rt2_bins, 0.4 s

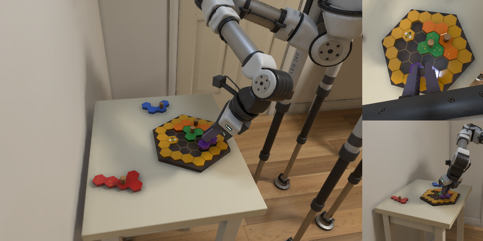R 647 9 907, 31 -44 -84, -81 -58 0, 12. Camera 999 422 1390, -42 -65 -63, -86 51 4

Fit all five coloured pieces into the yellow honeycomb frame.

0 128 128 118 129 128 128 255
